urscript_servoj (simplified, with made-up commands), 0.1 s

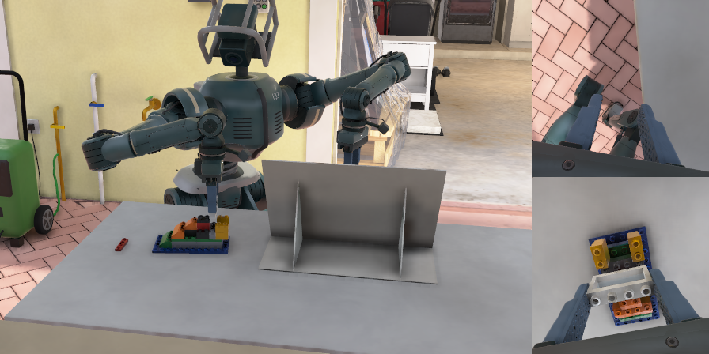R joints 76 71 -60 121 -85 107 -4, 364 -308 120, -1 0 -100, 81 -58 -1, 63. L joints 121 40 -110 115 -68 80 -86, 388 139 129, -1 0 -100, 41 -91 0, 40. Torso joints 223. Base. Camera 1723 -1111 737, -77 55 -33, 58 82 1
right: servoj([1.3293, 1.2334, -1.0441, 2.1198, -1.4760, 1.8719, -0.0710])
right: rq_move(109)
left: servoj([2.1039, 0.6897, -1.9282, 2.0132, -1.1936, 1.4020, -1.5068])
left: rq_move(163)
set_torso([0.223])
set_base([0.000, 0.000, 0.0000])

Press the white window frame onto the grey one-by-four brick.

right: servoj([1.3242, 1.2362, -1.0458, 2.1185, -1.4797, 1.8660, -0.0750])
right: rq_move(131)
set_base([0.000, 0.000, 0.0002])
